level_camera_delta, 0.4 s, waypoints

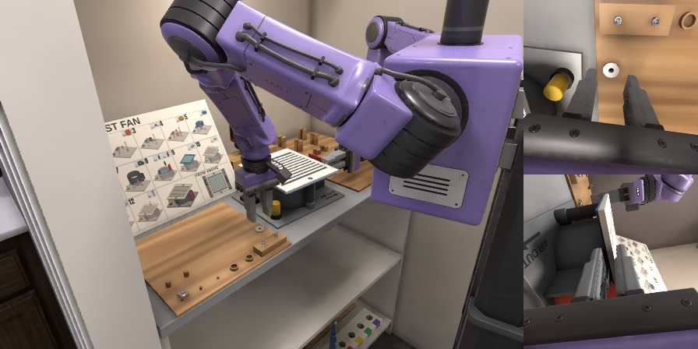R 170 427 928, -80 0 -60, 0 -100 0, 16. L -29 461 732, 0 100 0, -84 0 -54, 35. Base. Camera 522, -2 44 90, 100 5 0

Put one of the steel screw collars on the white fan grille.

R527491521508496497500 L500537500500503500500 B500500500
